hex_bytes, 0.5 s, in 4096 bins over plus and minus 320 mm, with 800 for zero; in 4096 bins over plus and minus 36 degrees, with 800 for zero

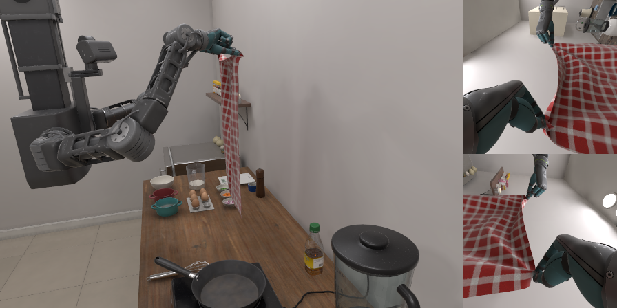R 16 2 1206, 89 42 18, 3 -45 89, 0, tips 15 39 125, 17 52 126, 6 45 63, -10 44 56. L -63 1 1550, 83 53 18, -45 42 79, 0, tips 13 -40 125, 17 -50 125, 7 -45 63, -10 -43 55. Base. Camera 827, -2 30 95, 100 5 0

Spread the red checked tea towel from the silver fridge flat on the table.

8497F897886E72B850FFF8008008008008008008008008008008008008228219967AD6DE7ACFFF800800800800800800800800800800800800800800800
